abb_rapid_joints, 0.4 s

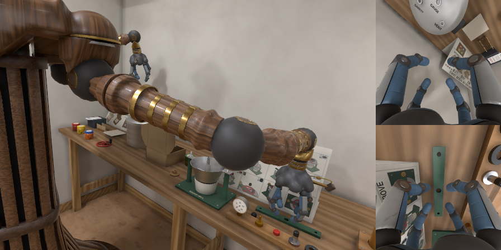R joints 72 79 -96 82 80 -82 -140, 669 -601 827, 0 0 -100, -88 47 0, 62, tips 0 -41 179, 41 0 179, 0 41 179, -41 0 179. L joints 83 100 -66 110 91 -98 40, 607 545 1229, 29 17 -94, -93 -17 -32, 69, tips 0 45 179, 45 0 179, 0 -44 179, -44 0 178. Torso joints 284. Base. Camera -72 -902 1304, 60 76 -25, 80 -60 8
T_ROB_R: MoveAbsJ [71.8,79.0,-96.0,82.2,79.9,-82.3,-140.0], vmax, fine, tool0;
T_ROB_R: g_MoveTo 62.0;
T_ROB_R: Set_thumb [0.0,-40.9,178.8];
T_ROB_R: Set_index [40.8,0.0,178.6];
T_ROB_R: Set_middle [0.0,40.6,178.9];
T_ROB_R: Set_ring [-40.7,0.2,178.6];
T_ROB_L: MoveAbsJ [83.1,100.0,-66.2,110.2,90.7,-98.2,39.9], vmax, fine, tool0;
T_ROB_L: g_MoveTo 69.4;
T_ROB_L: Set_thumb [0.0,44.5,178.8];
T_ROB_L: Set_index [44.6,0.0,178.5];
T_ROB_L: Set_middle [-0.1,-44.5,178.6];
T_ROB_L: Set_ring [-44.1,-0.3,178.5];
Set_torso [283.5];
Set_base [0.0,0.0,0.0];

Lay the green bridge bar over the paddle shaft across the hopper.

T_ROB_R: MoveAbsJ [71.8,78.4,-96.3,81.9,79.4,-81.9,-140.2], vmax, fine, tool0;
T_ROB_R: g_MoveTo 62.1;
T_ROB_R: Set_thumb [0.0,-41.0,178.7];
T_ROB_R: Set_index [40.9,0.0,178.6];
T_ROB_R: Set_middle [0.0,40.8,178.8];
T_ROB_R: Set_ring [-40.8,0.3,178.6];
T_ROB_L: g_MoveTo 69.3;
T_ROB_L: Set_thumb [0.0,44.5,179.3];
T_ROB_L: Set_index [44.8,0.0,178.3];
T_ROB_L: Set_middle [-0.1,-44.7,178.4];
T_ROB_L: Set_ring [-44.4,-0.3,178.6];
Set_base [0.0,-0.2,0.0];
